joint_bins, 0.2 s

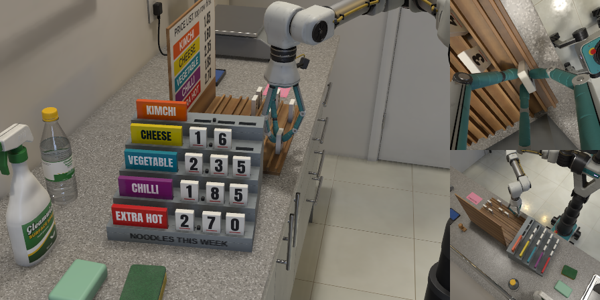R joints 95 76 -102 134 85 -84 -62, 421 -328 53, 0 0 -100, -49 87 0, 16, tips 0 -15 199, 12 7 200, -13 7 200. Torso joints 405. Base. Camera 227 921 728, 22 -84 -49, -97 -26 0

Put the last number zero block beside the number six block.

128 128 128 128 128 128 128 2 128 128 128 128 127 127 128 128 128 128 128 128 128
